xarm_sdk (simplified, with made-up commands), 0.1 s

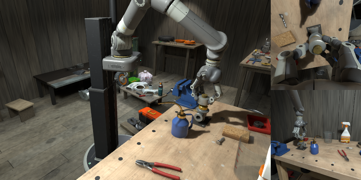R 599 -238 141, -3 2 -100, -79 62 4, 52, tips 0 -34 175, 30 27 176, 0 41 178, -30 27 176. Camera 501 -1148 558, -26 87 -41, 96 29 1
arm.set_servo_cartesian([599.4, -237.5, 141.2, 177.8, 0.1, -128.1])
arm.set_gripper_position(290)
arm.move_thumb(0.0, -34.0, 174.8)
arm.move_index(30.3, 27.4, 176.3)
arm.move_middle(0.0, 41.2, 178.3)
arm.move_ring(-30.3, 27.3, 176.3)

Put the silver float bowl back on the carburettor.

arm.set_servo_cartesian([600.4, -237.4, 136.1, 177.8, 0.0, -128.2])
arm.set_gripper_position(204)
arm.move_thumb(0.0, -15.8, 169.7)
arm.move_index(30.3, 22.4, 174.8)
arm.move_middle(0.0, 18.2, 173.3)
arm.move_ring(-30.3, 24.1, 175.3)
